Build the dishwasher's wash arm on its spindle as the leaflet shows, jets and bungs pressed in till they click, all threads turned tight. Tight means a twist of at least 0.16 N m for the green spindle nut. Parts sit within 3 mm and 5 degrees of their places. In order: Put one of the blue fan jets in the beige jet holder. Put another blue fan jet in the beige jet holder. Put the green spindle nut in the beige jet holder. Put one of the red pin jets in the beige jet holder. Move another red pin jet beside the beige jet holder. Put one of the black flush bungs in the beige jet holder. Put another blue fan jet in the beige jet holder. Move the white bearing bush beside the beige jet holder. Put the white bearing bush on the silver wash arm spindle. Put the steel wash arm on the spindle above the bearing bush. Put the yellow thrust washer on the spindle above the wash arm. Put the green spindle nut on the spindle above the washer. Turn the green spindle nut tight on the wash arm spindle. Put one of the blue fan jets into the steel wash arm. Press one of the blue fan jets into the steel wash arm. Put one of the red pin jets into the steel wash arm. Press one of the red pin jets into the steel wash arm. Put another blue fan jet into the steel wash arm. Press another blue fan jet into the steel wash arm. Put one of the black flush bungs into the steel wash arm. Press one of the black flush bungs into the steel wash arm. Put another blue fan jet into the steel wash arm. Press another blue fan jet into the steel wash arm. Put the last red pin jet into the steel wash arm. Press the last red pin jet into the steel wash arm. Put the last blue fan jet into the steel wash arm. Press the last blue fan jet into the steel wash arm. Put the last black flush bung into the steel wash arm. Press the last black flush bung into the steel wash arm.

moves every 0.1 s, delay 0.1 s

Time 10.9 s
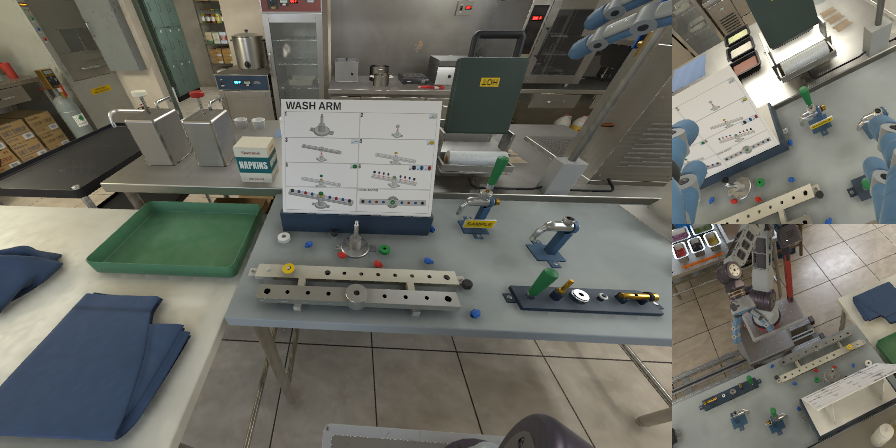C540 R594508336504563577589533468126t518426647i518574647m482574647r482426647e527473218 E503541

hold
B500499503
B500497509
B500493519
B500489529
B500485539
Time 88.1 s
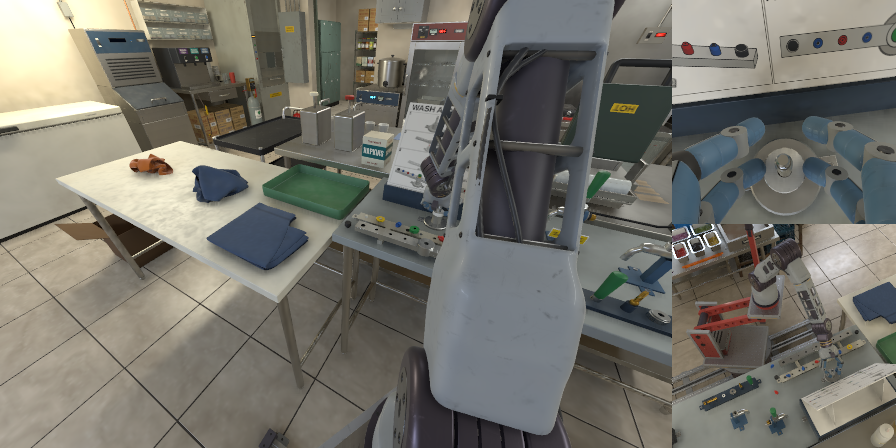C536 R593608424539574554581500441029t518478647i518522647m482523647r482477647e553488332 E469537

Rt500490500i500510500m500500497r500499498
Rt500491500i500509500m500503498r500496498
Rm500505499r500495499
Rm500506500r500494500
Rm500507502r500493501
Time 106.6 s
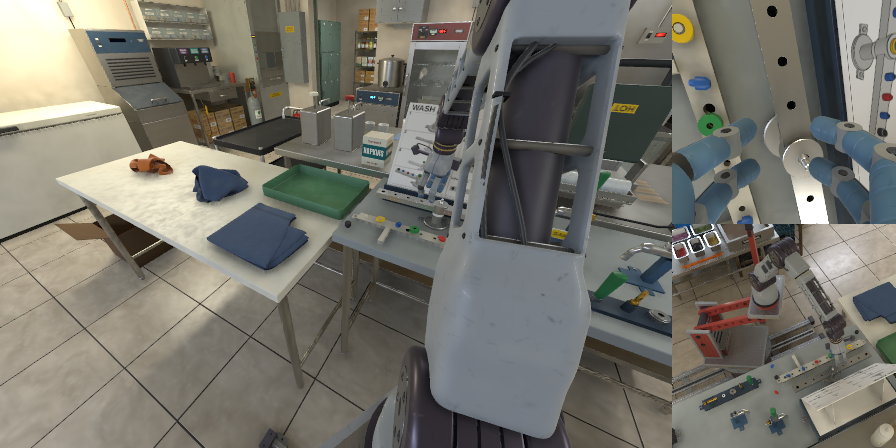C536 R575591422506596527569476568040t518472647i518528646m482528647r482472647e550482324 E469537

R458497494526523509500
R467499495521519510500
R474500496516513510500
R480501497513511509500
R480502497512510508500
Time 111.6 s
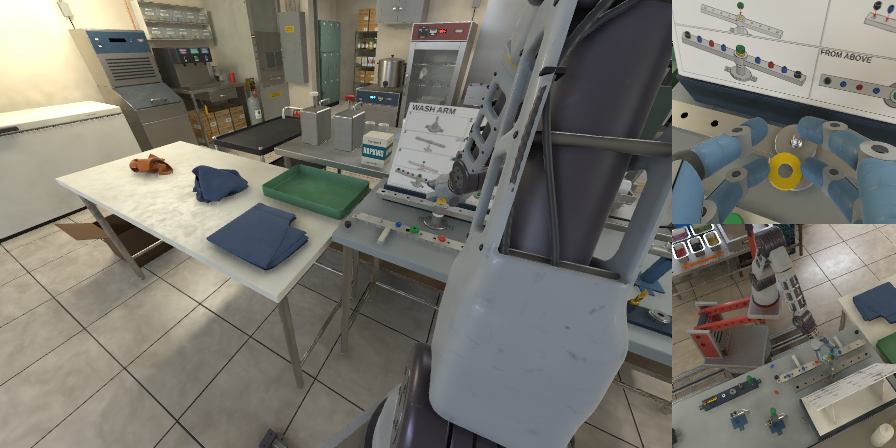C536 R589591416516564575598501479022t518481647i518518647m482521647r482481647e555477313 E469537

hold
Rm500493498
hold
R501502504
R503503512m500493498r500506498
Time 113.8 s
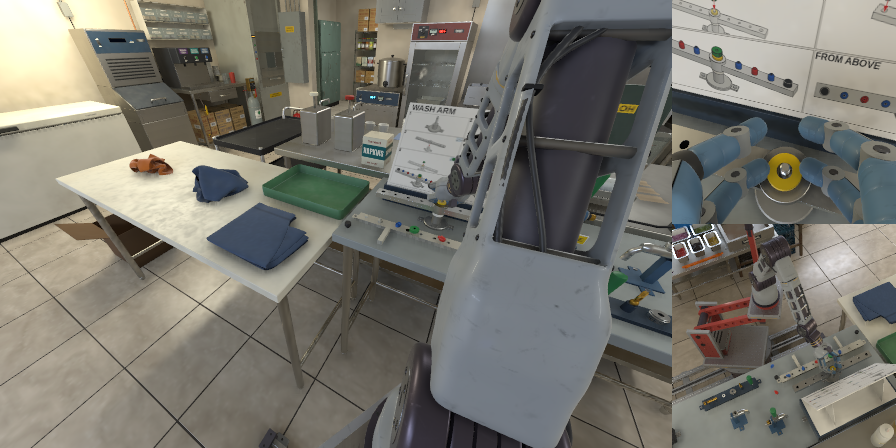C536 R592598424516564575598500479028t518478647i518522647m482520646r482480646e559483323 E469537

Rm500508500r500491500
Rm500509500r500490500
Rm500508501r500491501
Rm500504501r500495501
R499498498r500499501
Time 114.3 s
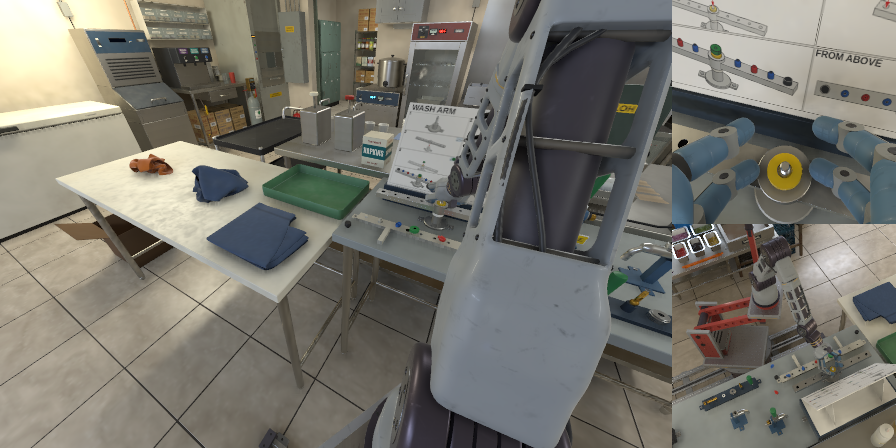C536 R592598424516564575598500479044t518470647i518530647m482530646r482469646e559483324 E469537

R497493492
R493489486498499499500
R486494483491495493500
R481501484485491489500t500503500i500498500m500498500r500502500
R483505488484491490500t500506500i500494500m500495500r500505500
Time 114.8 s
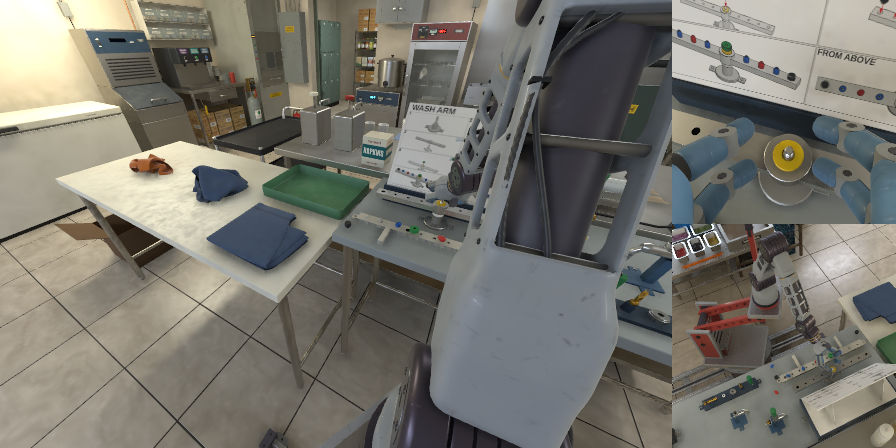C536 R588596419517569571598492483045t518470647i518530647m482531646r482469646e554479318 E469537

R489504493488493493500i500491500m500492500r500508500
R493504497490494494500t500506500i500495500m500494500r500505500
R495503497491495494500t500505500i500495500m500496500r500505500
R494504497490494495500i500496500m500496500r500505500
R492505496489493495500t500503499i500495499m500496499r500504499
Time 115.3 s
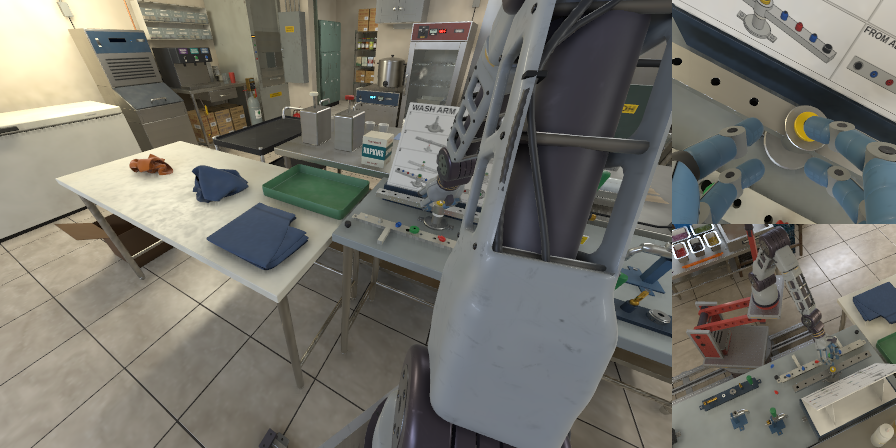C536 R583598415518580558598478499028t518479647i518523647m482524646r482477646e551479317 E469537

R489507496484489495500t500501500i500499500m500499500r500501500
R487508494478484494500i500499500m500498500r500501500
R484511493474479496500
R483512493472477498500
R483512493474478502500
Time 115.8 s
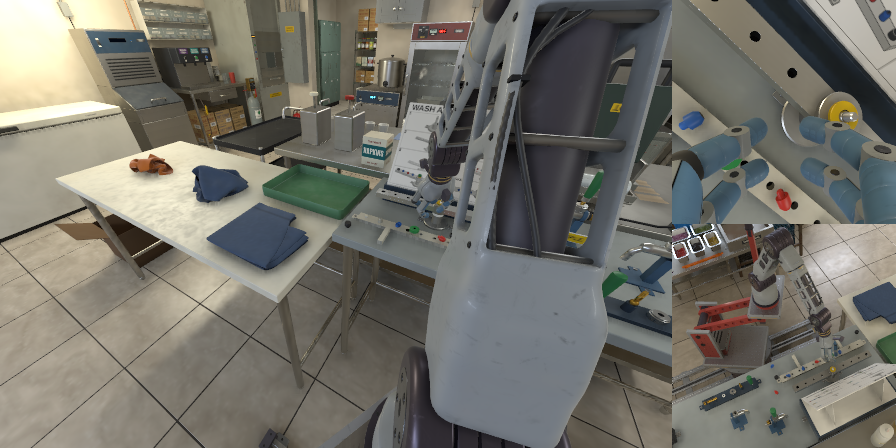C536 R577602411514594531591476533024t518480647i518520647m482520646r482480646e550482324 E469537

R483512493477479505500
R486511493482483506500
R488510494486487506500
R492506495492493504500
hold
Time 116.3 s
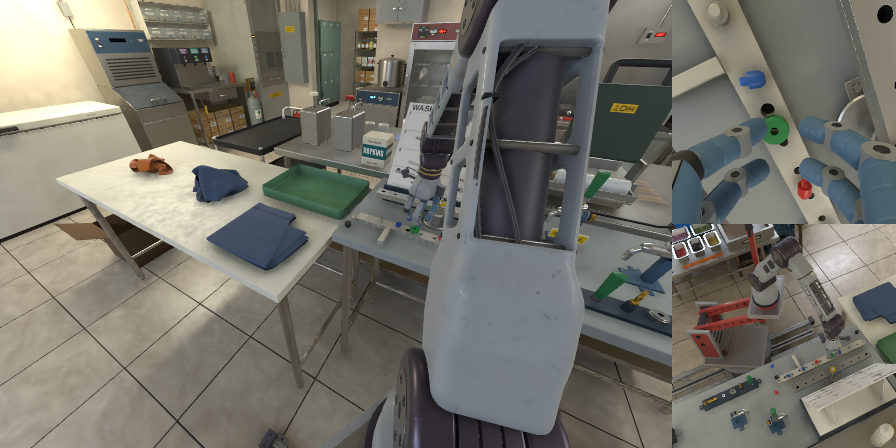C536 R569608407501600501577499564023t518480647i518520647m482520646r482480646e551488333 E469537

hold
R501500500500500500500
R501501500
R500508501
R500517501
R500521501
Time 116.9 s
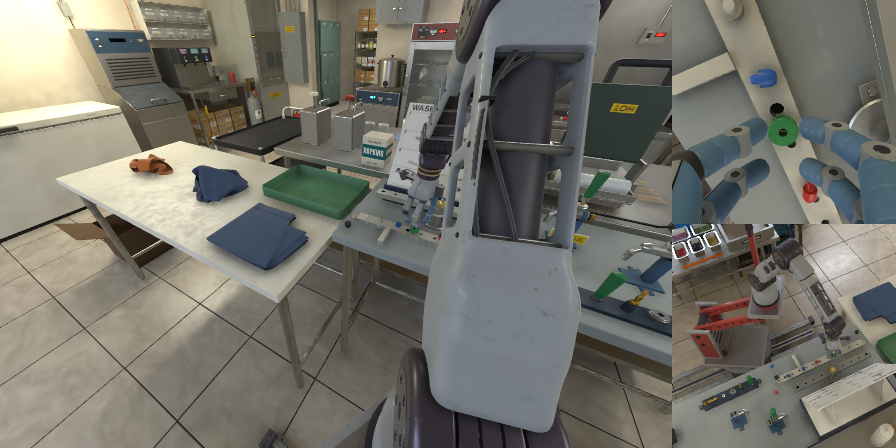C536 R568610407500600500576500565023t518480647i518520647m482520646r482480646e551489335 E469537

R500518500
R500513500
R500509500t500501500i500499500
Rt500505500i500496500m500496500r500504500
Ri500495500
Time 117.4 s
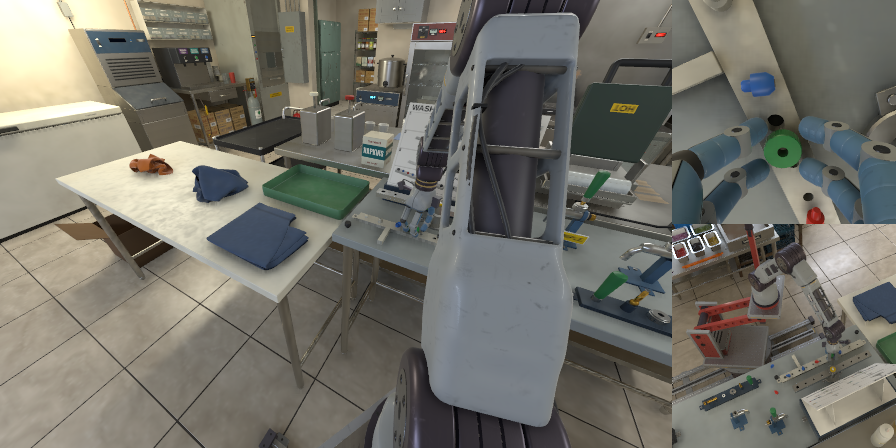C536 R568618407500600500576500565023t518481647i518519647m482520646r482480646e552492338 E469537

Rt500505500i500495500r500504500
Rt500505500i500495500m500496500r500504500
Rt500505500i500495500m500496500r500504500
Rt500504500i500495500m500496500r500504500
Rm500496500r500504500
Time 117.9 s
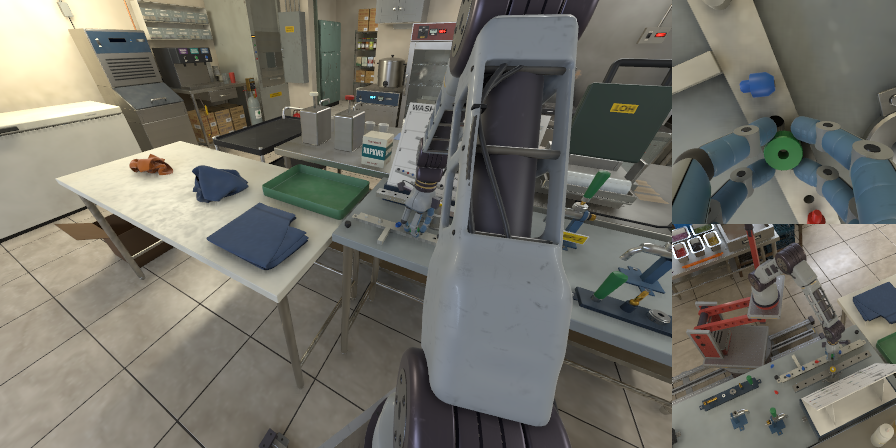C536 R568618407500600500576500565007t518489647i518512647m482514646r482486646e552492338 E469537

Rm500499500r500501500
Rt500505498i500494497m500495498r500505498
Rt500506497i500492496m500493497r500507497
R500493500500499500500t500507497i500491496m500492497r500508497
R501484501r500508497
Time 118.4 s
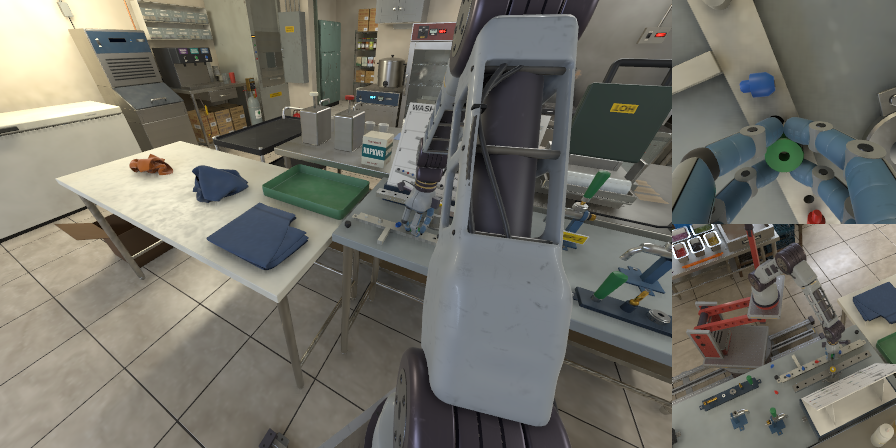C536 R568617406500600500576500565000t519493645i518507645m482511646r482489646e552492337 E469537

R502475502501491500500
R504470503501481499500i500496499r500507498
R506468503501473499500t500503499m500494498r500506498
R507469504501468499500t500504499i500495498
R509472506501465499500t500504498i500493497m500493497r500507497
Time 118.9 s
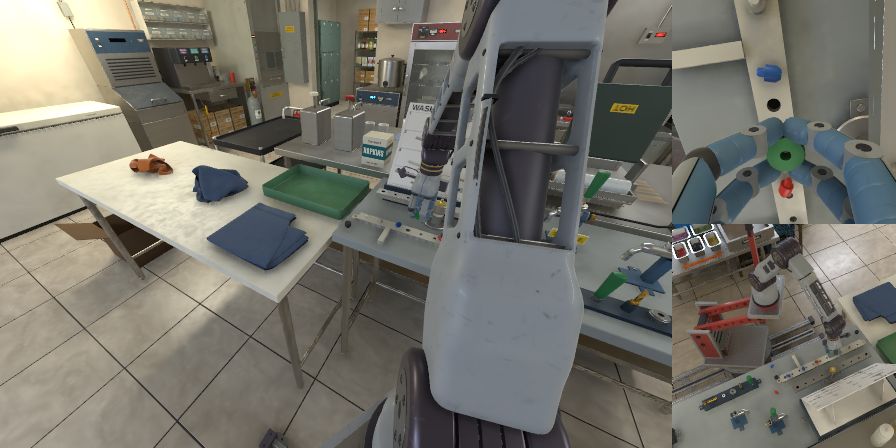C536 R571603408501600502549498587000t519493646i518507645m482511646r482490646e551487331 E469537

R511475509500464498500
R515481512499464498500i500494497
R518486514499463499500t500503499i500495498m500494498r500506498
R521492516498463500500t500504498i500494497m500493497r500507497
R522496517498464499500t500505498i500493497r500508497
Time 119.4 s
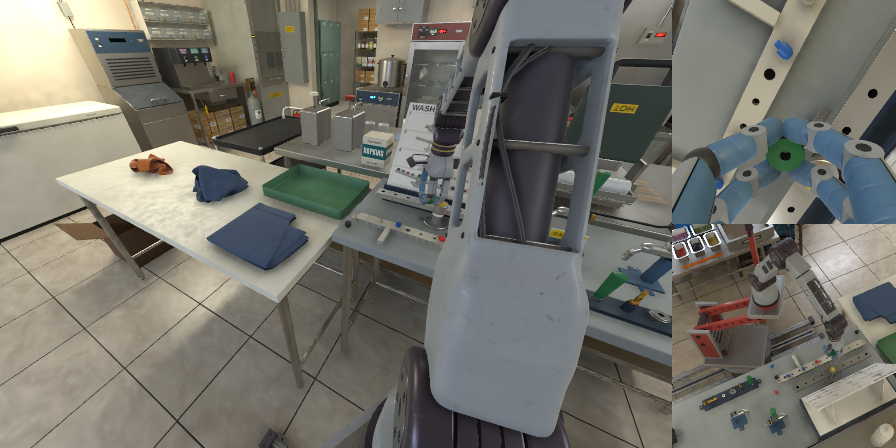C536 R579593414500600502486498599000t519493646i518506645m482510646r482490646e554488332 E469537

R523498518498464499500i500494497
R524499518498465500500
R524500518499468500500t499504498r500507497
R523501517500472500500
R521500515500478499500i500494498m500494498
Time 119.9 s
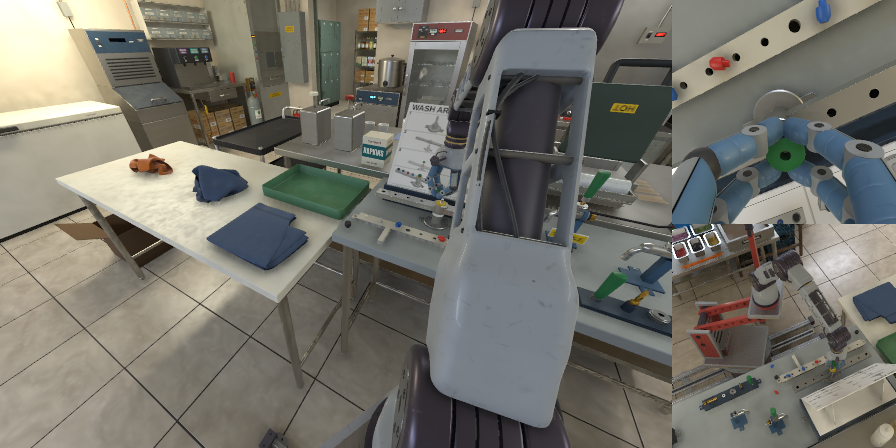C536 R591593424500600500434500575000t519494645i518506645m482510645r482490646e561496340 E469537

R517500513500484499500
R510499508501491500500r500506498
R505500503t500502499i500496498m500495498r500504498
hold
Rm500496498
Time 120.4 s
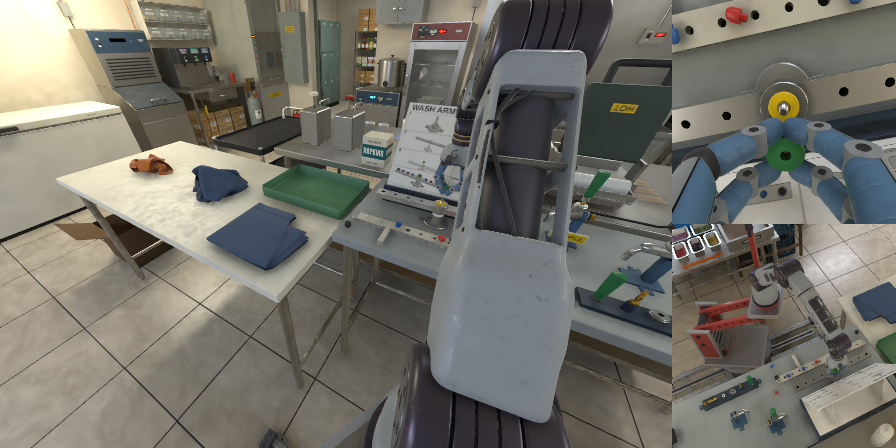C536 R595593427500600500423500564000t519493645i518506645m482511646r482489646e564500343 E469537

R499500500500500499500t500503499i500495498m500495498r500506498
R494501493
R488503485
R488504484
R493506491
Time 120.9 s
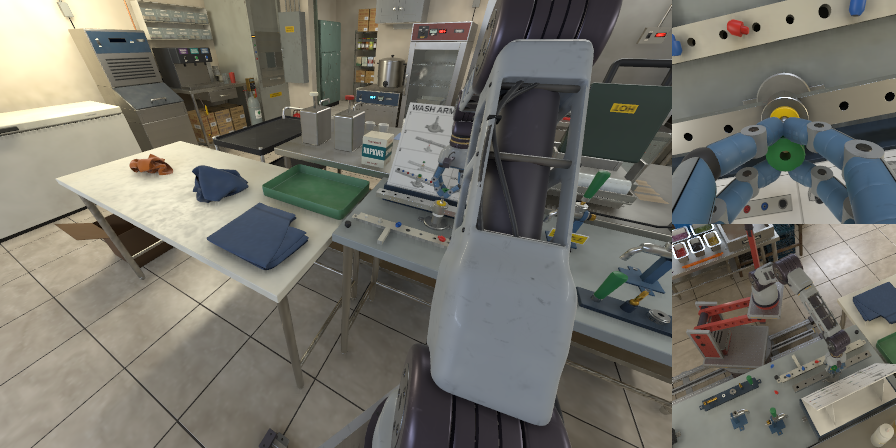C536 R592594423501600500423500564000t519493646i518506645m482510646r482490646e561496340 E469537

R498507497r500505498
R499507499499500500500i500496498m500496499
R500506500
R500505501
R500505500i500495498m500495498
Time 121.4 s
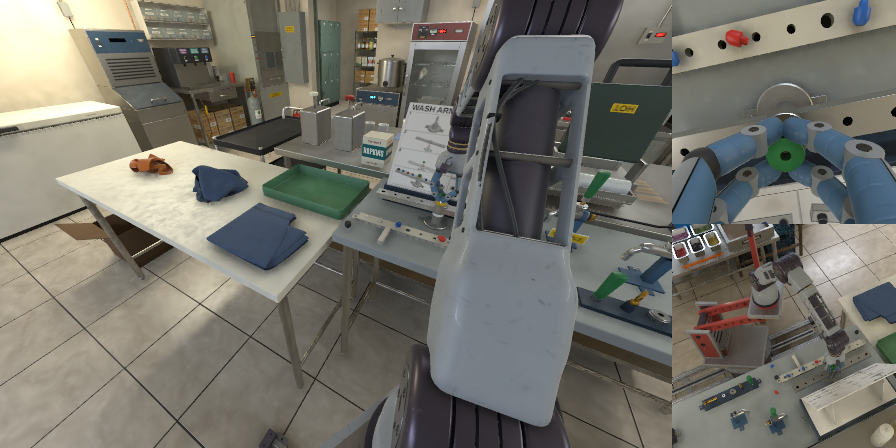C536 R591597422501600500423501564000t519493646i518507645m482511646r482490646e561497340 E469537

Ri500496498m500496498r500504498
hold
Ri500495498m500495498r500505498
R499500500500502500500t500505498i500493497m500493497r500508497
R499500500500518501500i500491497m500491497r500509497
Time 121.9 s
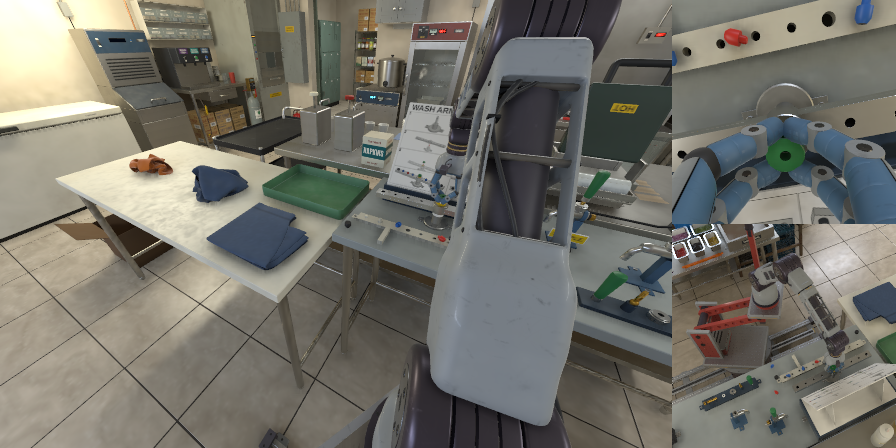C536 R591598422501600500423501564000t519493646i518506645m482510645r482489645e561497341 E469537

R499500499501540501500
R498500499501554501500i500492497m500493498
R498500499501558501500i500494497m500494498r500507497
R497500500500558501500t499503499i500495498m500495498r500505498
R497500500500558501500t499502499i500496498m500496498r500504498
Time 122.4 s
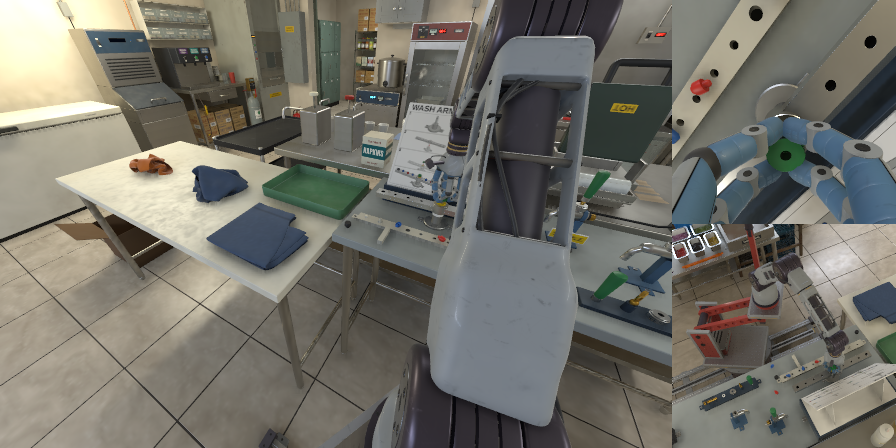C536 R591598422500600500499500600000t519494646i518506645m482511646r482490646e561497340 E469537

R497501501500558501500i500497498m500497498r500503499
R497500501501559501500t500501500i500498499m500497499r500502500
R498500501501559500500i500497499m500496499
R498500501500558500500t500503499i500495498m500493498r500503499
R498500502500558501500i500496498
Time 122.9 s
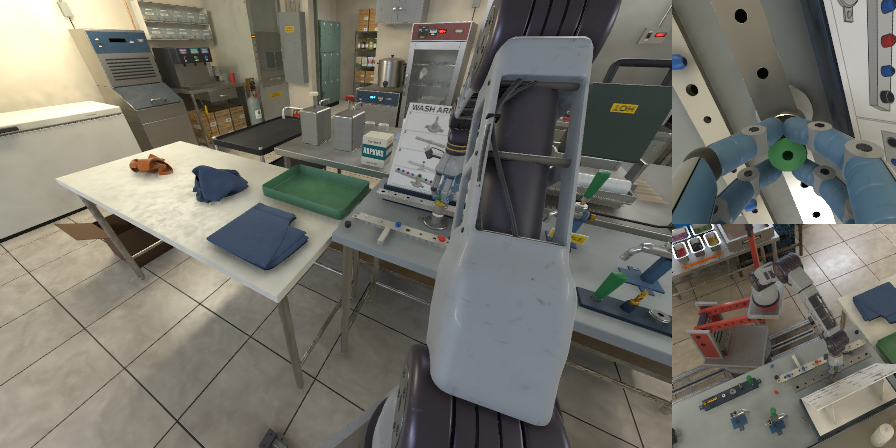C536 R591598422501600500585500553000t518493646i518507645m482513647r482491646e561497341 E469537

R498500502501558501500t500501499i500498499m500494498r500502499
R499500502501558501500i500499500m500496499r500500499
R499500502501558501500t500499500r500499500
R500500502500559501500t500501499m500495498r500501499
R500500501500559500500t500503499i500495498m500492497r500504499
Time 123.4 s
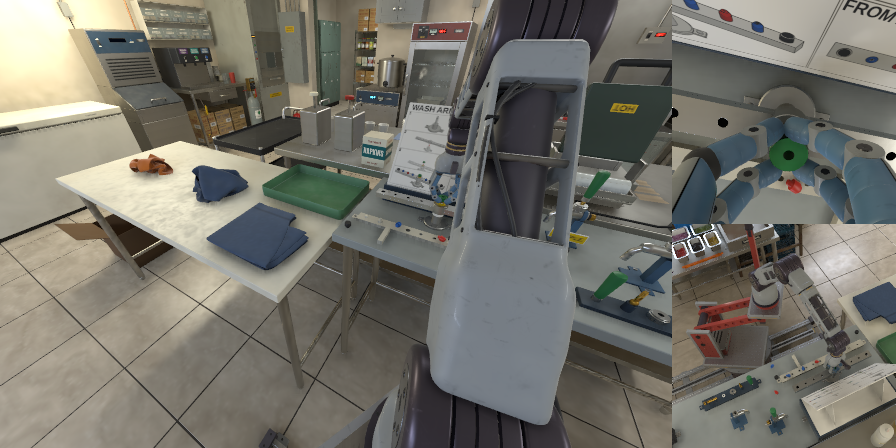C536 R591598423500600500589500455000t518493646i518508646m482514647r482490645e562497341 E469537

R500501501501559500500t500498501i500502501m500495500r500500501
R500500501501558500500t500497501m500495500r500500502
R500500500501558501500i500503501m500494500
R500501500500557501500m500493499
R500501500500540501500
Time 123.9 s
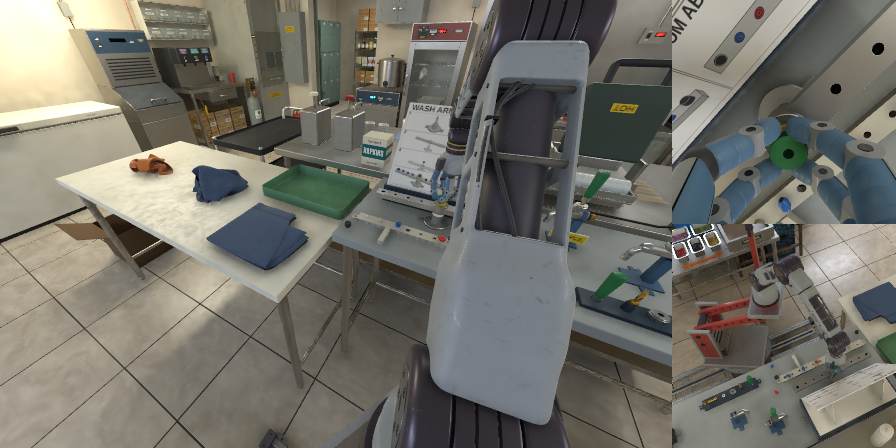C536 R591598423500600500508500400004t518490646i518510647m482511648r482490647e562498342 E469537

R499501501500518500500m500494498
Rr500500499
hold
Ri500499500
Rt500499500i500500501m500497498r500499500
Rt500495500i500504500m500502498r500495500
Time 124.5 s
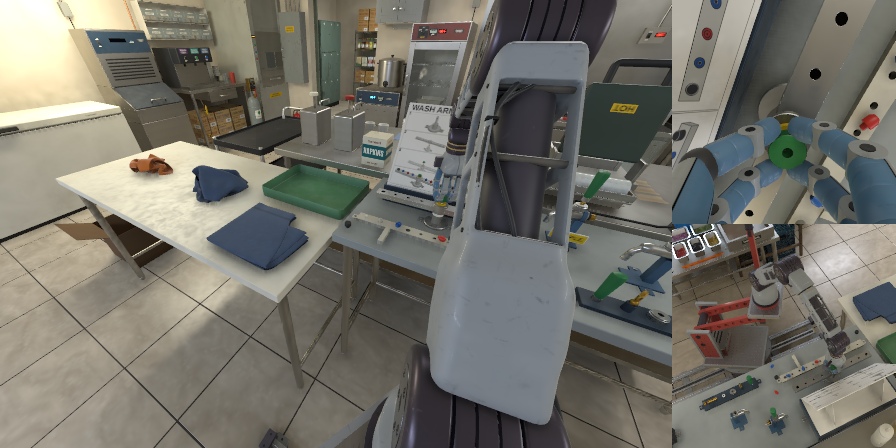C536 R591598423500600500493500400005t518490646i518511647m482509647r482490646e562498342 E469537

R500501500501499500500t500492500i500508500m500506498r500492500
R499501500501481500500t500491500i500512499m500510498r500490500
R499500498500457500500i500512500m500511499
R499500499499442500500i500506500m500508501
R500500499499438500500i500500501m500503502
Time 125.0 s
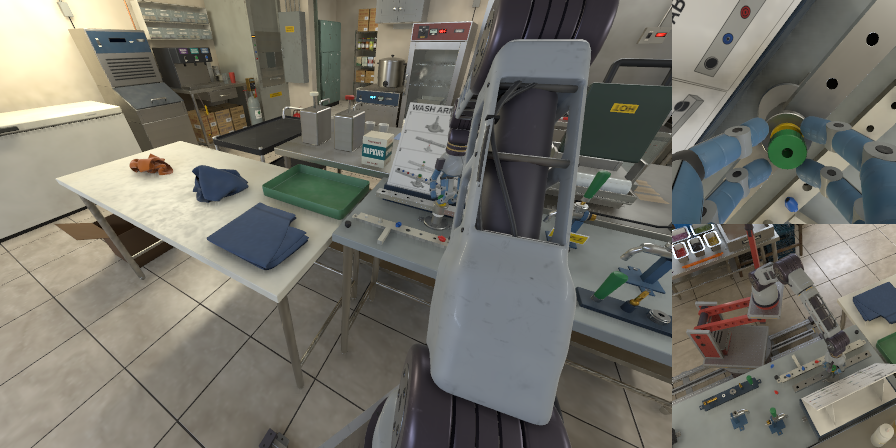C536 R591598423500600500541500409027t518480646i518523646m482520645r482480646e562497341 E469537

R500500500500437500500i500497500
R500500500500438500500
R500500500500438499500
R500500500500438499500
R500499500500437499500
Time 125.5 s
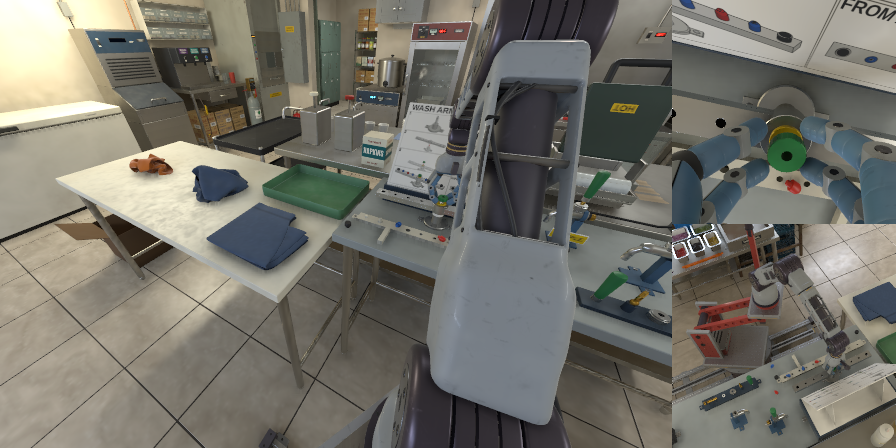C536 R591598423500600500600500496024t518480646i518520647m482520647r482480646e562497341 E469537

R500500500499437500500
R500500500499438500500
R500501500500438500500
R500500500500438499500
R500500500500438499500
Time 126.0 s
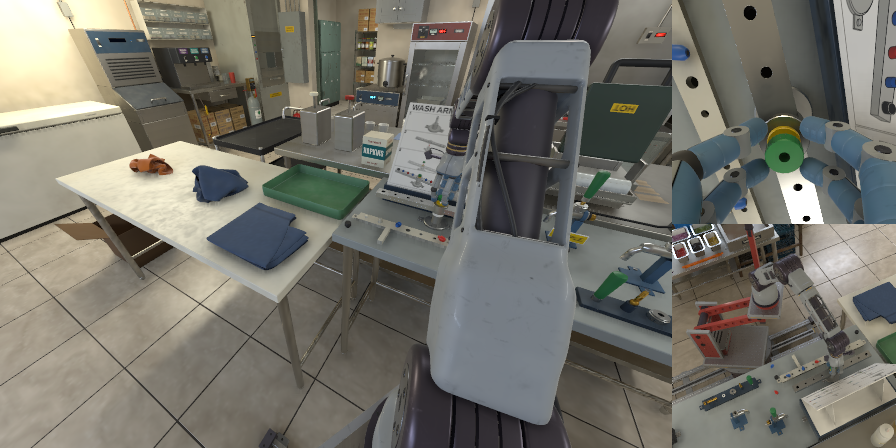C536 R591598423500600500548500588024t518480646i518520647m482520647r482480646e562497341 E469537

R500500500499438499500
R500500500499437499500
R500500500499437499500
R500500500500438500500
R500500500500438500500
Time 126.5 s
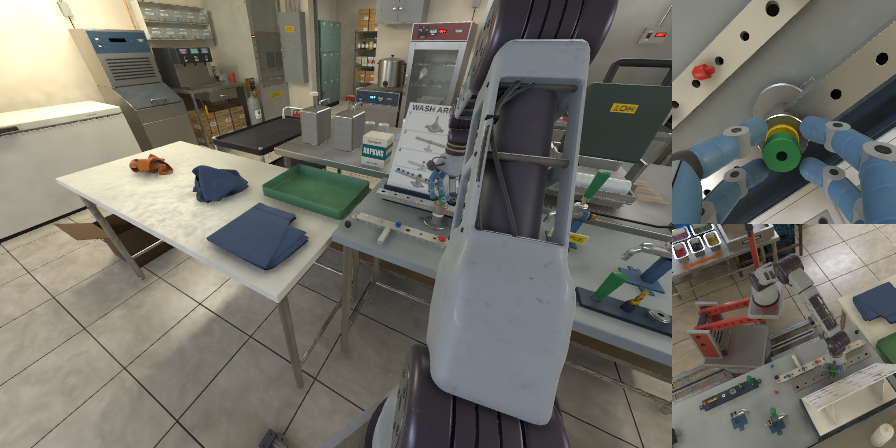C536 R591598423500600500443500582024t518480646i518520647m482520647r482480646e562497341 E469537

R500500500500438499500
R500500500499438499500
R500500500499438499500
R500500500499437499500
R500500500500437500500
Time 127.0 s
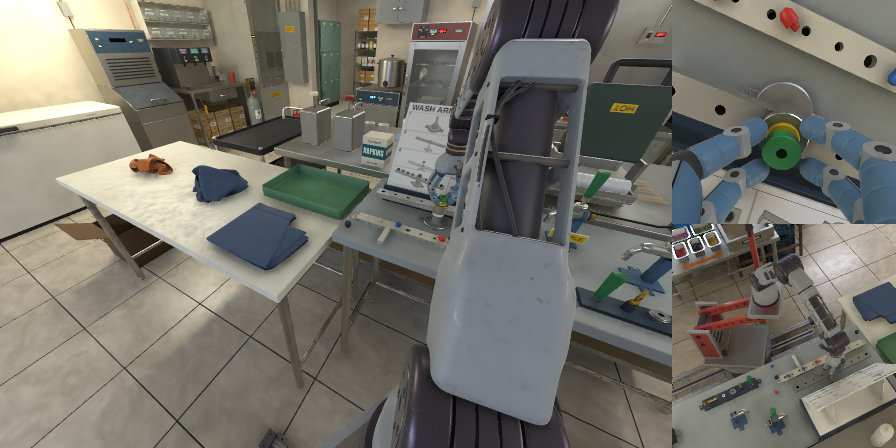C536 R591598423501600500401501486024t518480646i518520647m482520647r482480646e561497341 E469537

R500500500500438500500
R500500500500440499500t500501500i500499500m500499500r500501500
R499500500500457499500t500504500i500496500m500495500r500504500
Rt500505500i500495500r500505500
R500500500500496500500t500505500i500495500m500495500
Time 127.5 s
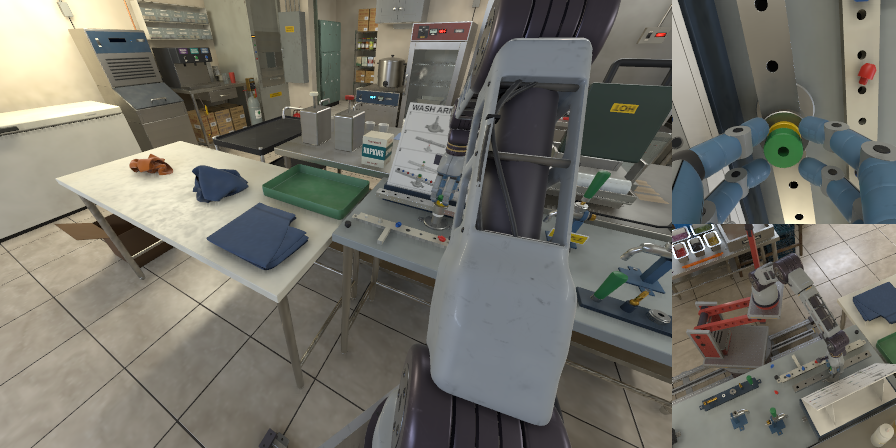C536 R591598423500600501443501418018t518483646i518518647m482517647r482482646e562497341 E469537

Rt500505500i500495500m500495500r500505500
Rt500505500i500495500m500495500r500505500
Rt500499500i500495500m500495500
Rt500502499i500498499m500499499r500501499
Rt500506497i500493497m500494497r500505497
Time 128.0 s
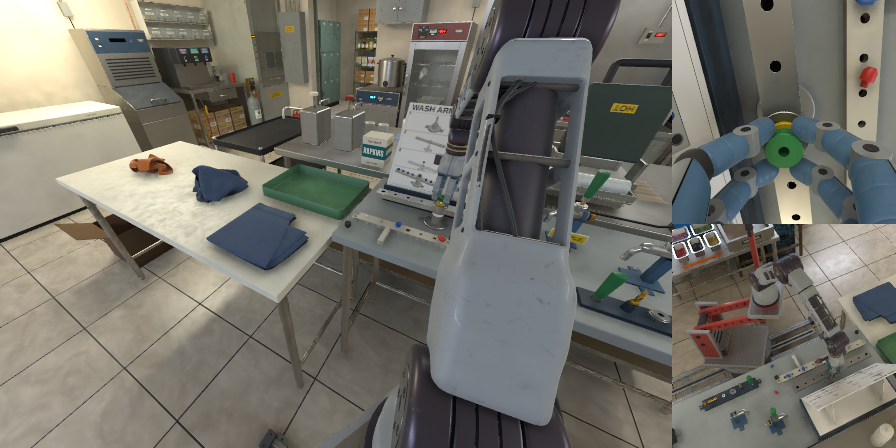C536 R591598423500600501443501418012t518485647i518513647m482511647r482488646e562497341 E469537

Rt500511496i500489495m500490495r500510495
R500500500500502500500t500511496i500487494m500488495r500512495
R500500500500520500500t500511496i500487494m500490496r500510496
R499500500500543501500t500511495i500485494m500490496r500510496
R499499501500558501500t500511495i500485493m500488494r500511495
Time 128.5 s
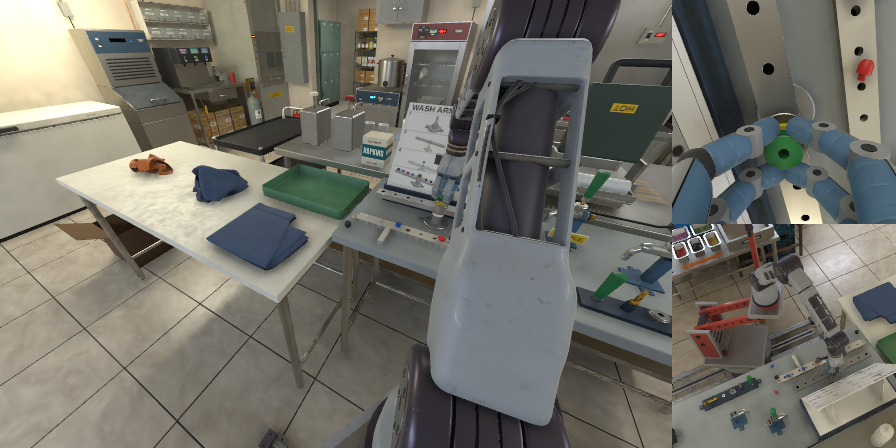C536 R591598423500600500423500437000t519492645i518508645m482506644r482494643e562497341 E469537

R499499501500563501500t499511495i500484493m500487494r500513494
R499499501500563500500m500487494
R500499501501563500500m500487494
R500499501501563500500
R500499500501563501500
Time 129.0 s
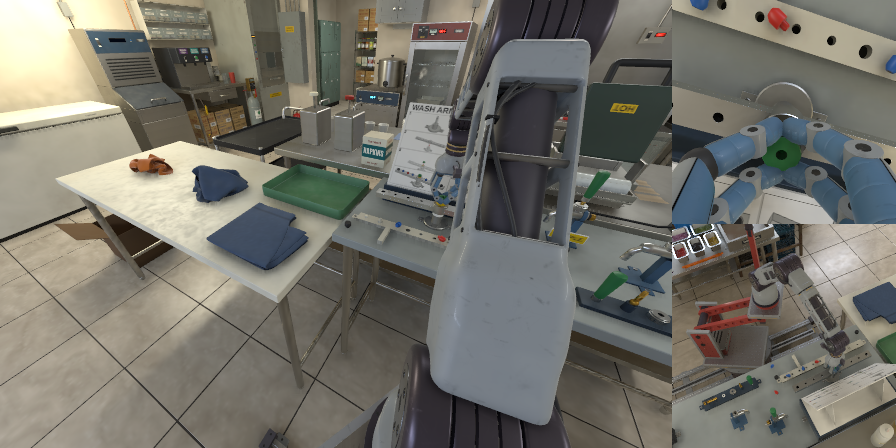C536 R591598423501600500409501541000t519493645i518506644m482505644r482493644e561497341 E469537

R499499500500563501500
R499499500500563501500t499509496i500488494m500488495r500512495
R499499500500562501500t499508497i500489495m500490496
R499499500501562501500i500490495m500491496r500510496
R498500500501563501500t499507497m500492496r500509496
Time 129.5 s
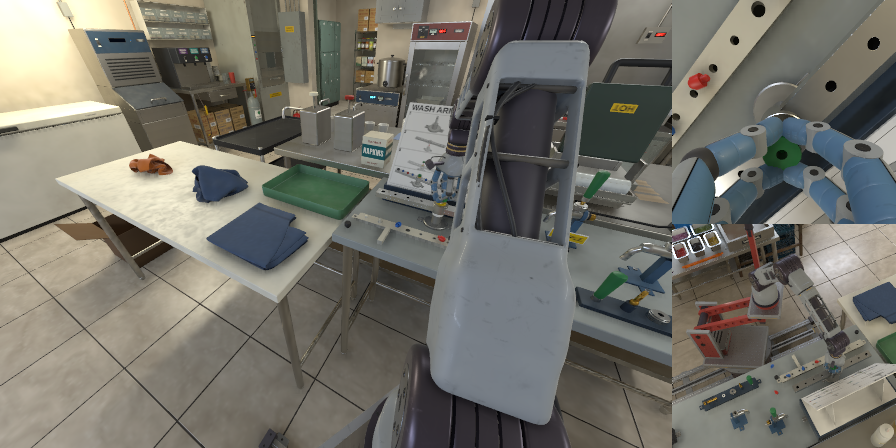C536 R591598423500600500496500600000t519493645i518506645m482504644r482494644e562498341 E469537

R498500500500563501500t499506498i500492497m500494498r500507498
R498500500500562501500t499504499i500494498m500496499r500505499
R498500500501562501500t499503499i500496498m500497499r500503499
R497500500501563501500t499502500i500497499m500498500r500502500
R497500501501563501500t499501499i500498499m500499500r500501500
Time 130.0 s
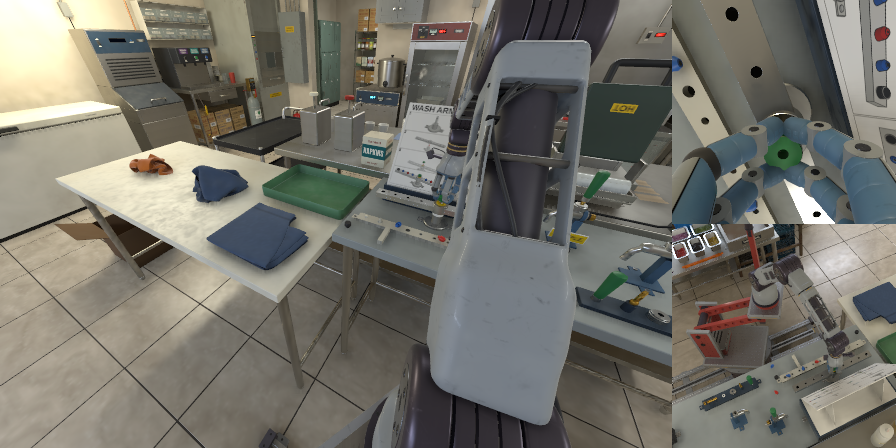C536 R591598423500600500588500548000t519493646i518508646m482506645r482495644e562497341 E469537

R498500501500562501500t499500500i500498499m500501500r500499501
R498501502500562501500t499499500i500498499
R498501502501563501500i500499499r500498501
R498501501501563500500t500499500m500500501r500497501
R499501501501563500500i500499500m500500501
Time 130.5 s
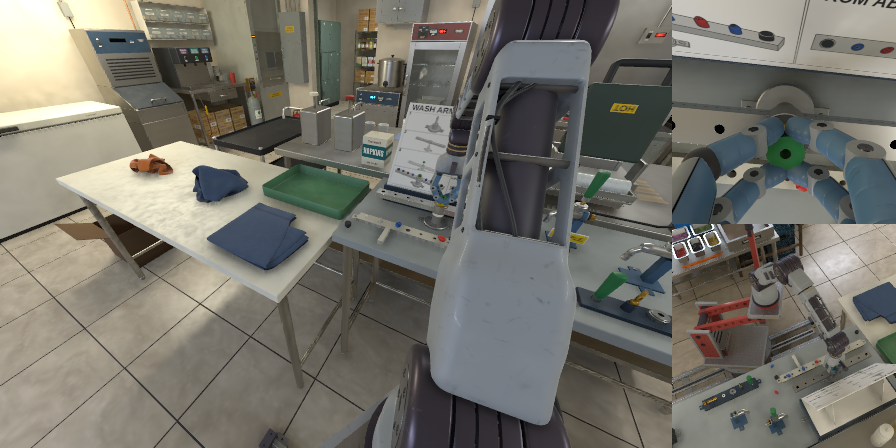C536 R591598423500600500582500443001t519493646i518509646m482508646r482495645e562497341 E469537

R499501501500562501500
R499501500501562501500t499499500r500497501
R499501500500561501500
R499501500500543500500
R499501500500519500500
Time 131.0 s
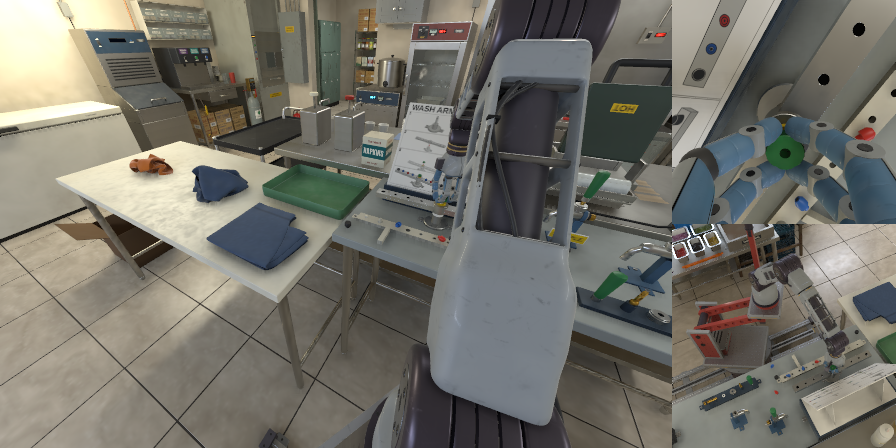C536 R591598423500600500495500400002t518491646i518509646m482508646r482492645e562497341 E469537

Rt500501500i500498499m500498499r500501500
Ri500497499
Rm500498499r500502500
Rt500499500i500500499m500500499r500499500
R498501501499498500500t500494500i500506500m500506500r500493501
R498501501499480500500t500490501i500511501m500511501r500489501
R498500500500456500500t500489501i500511501m500512501r500488501
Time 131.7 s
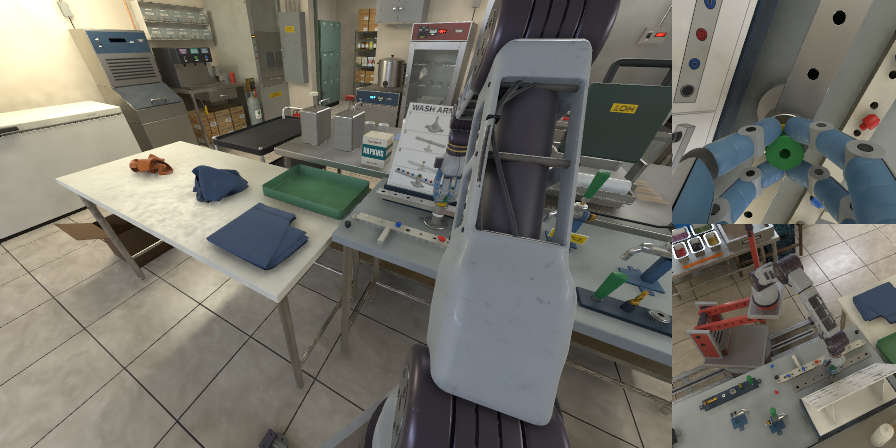C536 R591598423500600500494500400006t519488646i518510646m482510646r482490646e562498341 E469537

R498500499500441500500t500493500i500510500m500510500
R499500500500438499500i500506500m500504500r500496500
R500501501499438499500i500502500m500501500
R500500500499438499500
R500500500499437500500i500499500
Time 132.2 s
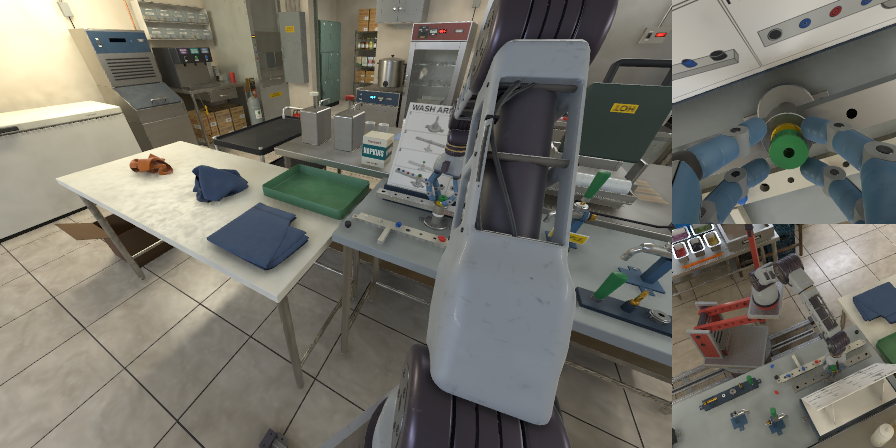C536 R591598423500600500583500444026t519480646i518521647m482521647r482480647e561498341 E469537

R500499499500437500500
R500500500500438500500i500499500
R500500500500438499500
R500500501500437499500
R500500500499437499500
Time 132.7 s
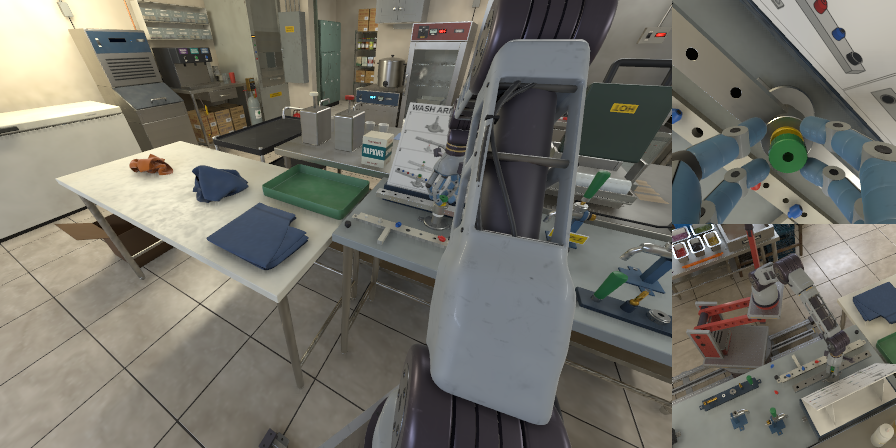C536 R591598423500600500587500549025t519480646i518520647m482520647r482480647e561497341 E469537

R500500500499438500500
R500500500499438500500
R501500500500438500500
R500500500500437499500
R500500500500437499500
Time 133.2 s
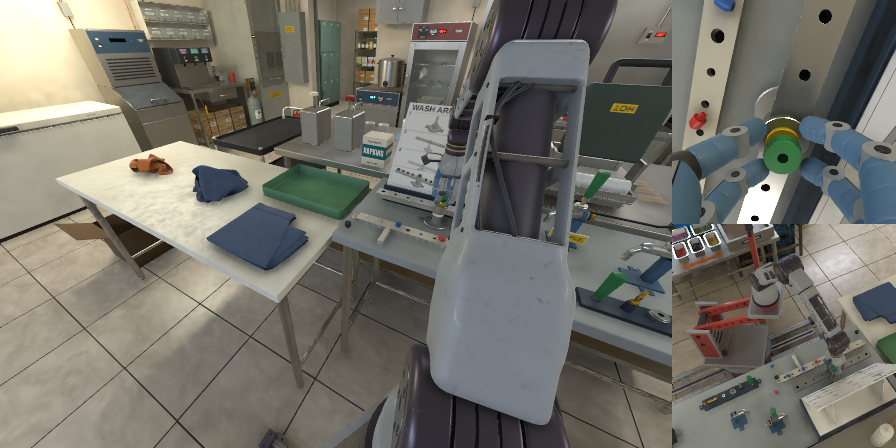C536 R591598423500600500495500600025t519480646i518520647m482520647r482480647e562497341 E469537

R500500500499438499500
R500501500499438499500
R500500500500438500500
R500500500500438500500
R500500500499438499500
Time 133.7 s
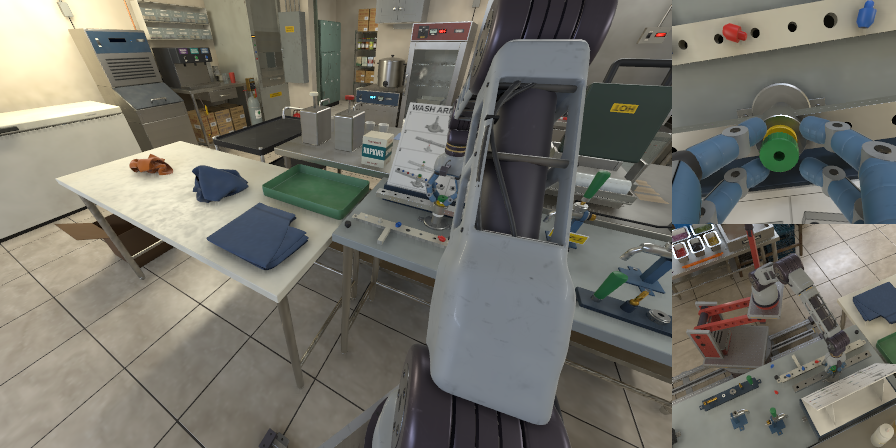C536 R591598423500600500408499540025t519480646i518520647m482520647r482480647e562497341 E469537

R499500500499437499500
R500500500500437499500
R501500500500438500500
R500500500500439499500i500499500m500499500r500501500
R500500500500457499500t500504500i500496500m500496500r500505500
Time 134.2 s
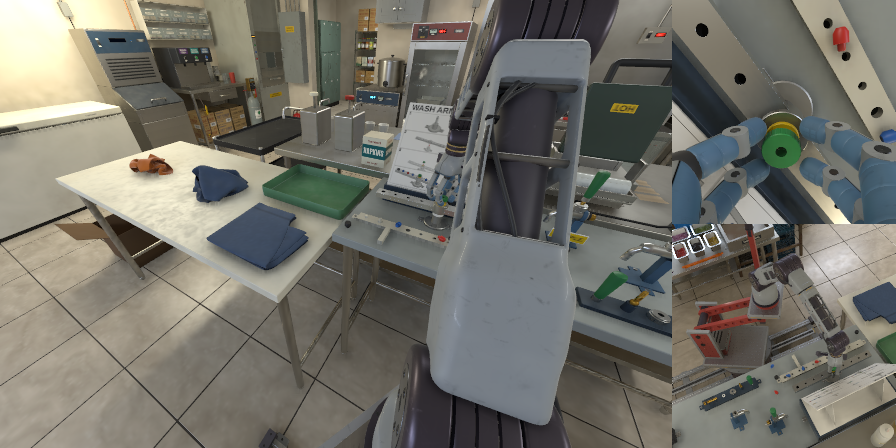C536 R591598423499600500423500436025t519480646i518520647m482520647r482480647e562497341 E469537

R499499500500481500500i500495500m500495500
R500500500t500504500i500495500m500495500r500505500
Rt500504500i500495500m500495500r500505500
Rt500504500i500495500m500495500r500505500
Rt500504500i500495500m500495500r500505500
